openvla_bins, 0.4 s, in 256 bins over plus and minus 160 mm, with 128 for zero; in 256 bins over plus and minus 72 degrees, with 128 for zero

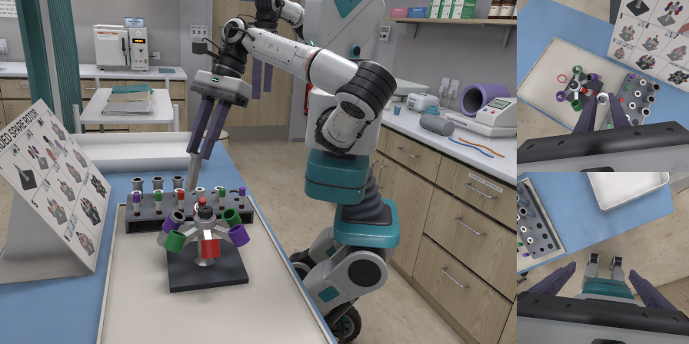R 11 -251 1189, -6 93 37, 26 -34 90, 128. L -127 -45 821, -34 94 4, -77 -30 57, 29. Base. Camera 486, 6 -93 -37

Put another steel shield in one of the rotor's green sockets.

128 128 128 128 128 128 255 140 159 62 114 130 141 0 128 128 128
